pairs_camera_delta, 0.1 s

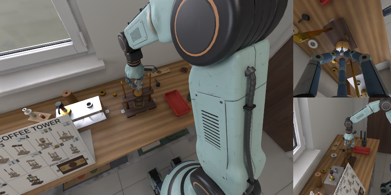R -50 -65 667, 3 57 82, -60 67 -45, 13, tips 0 -15 146, 12 7 146, -12 7 146. Base. Camera 713, 0 -58 -81

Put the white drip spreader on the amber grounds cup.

grip=+3 index index_x=+2 index_y=+1 index_z=+1 middle middle_x=-2 middle_y=+1 middle_z=+1 | base forward=+0 left=+0 turn_left=+0.0
